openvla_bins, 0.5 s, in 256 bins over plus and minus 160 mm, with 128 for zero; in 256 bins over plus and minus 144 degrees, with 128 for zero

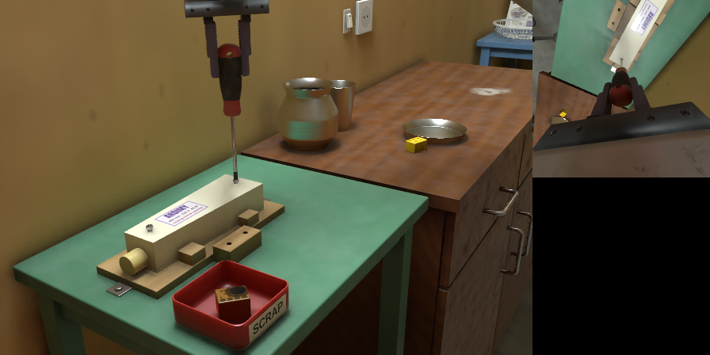R -51 -155 805, 4 92 39, -99 9 -11, 31. Base. Camera 1179, -3 -92 -39

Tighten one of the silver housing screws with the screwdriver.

130 129 126 130 169 145 50 128 128 128
